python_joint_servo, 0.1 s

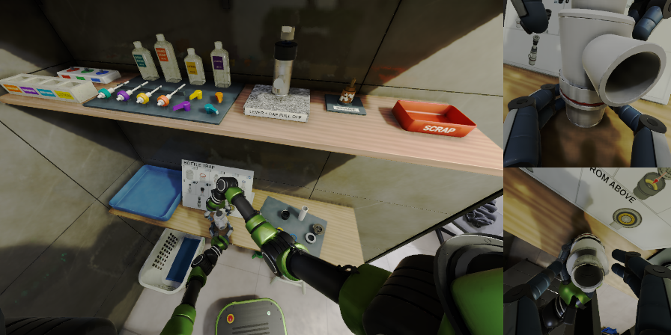R joints -29 28 65 39 -86 101, 544 118 118, 0 0 -100, 31 -95 0, 72, tips 0 -45 146, 12 44 147, -12 44 147. L joints -6 -9 66 117 -41 -32, 539 116 27, 97 -4 -22, -4 -100 0, 51, tips 0 33 144, 12 -34 146, -12 -35 146. Torso joints 808. Base. Camera 111 -8 934, 68 -7 -73, -11 -99 0
right.servo_j([-0.511, 0.493, 1.142, 0.681, -1.496, 1.760])
right.gripper.move(0.072)
right.move_thumb(0.000, -0.045, 0.146)
right.move_index(0.012, 0.044, 0.147)
right.move_middle(-0.012, 0.044, 0.147)
left.servo_j([-0.110, -0.159, 1.154, 2.035, -0.716, -0.561])
left.gripper.move(0.051)
left.move_thumb(0.000, 0.033, 0.144)
left.move_index(0.012, -0.034, 0.146)
left.move_middle(-0.012, -0.035, 0.146)
torso.move(0.808)
base.move(0.000, 0.000, 0.000)

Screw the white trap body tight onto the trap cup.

right.servo_j([-0.511, 0.494, 1.134, 0.682, -1.489, 1.755])
right.gripper.move(0.071)
right.move_thumb(0.000, -0.045, 0.145)
left.servo_j([-0.110, -0.157, 1.144, 2.036, -0.713, -0.564])
left.gripper.move(0.036)
left.move_thumb(0.000, 0.005, 0.136)
left.move_index(0.012, -0.008, 0.139)
left.move_middle(-0.012, -0.007, 0.139)
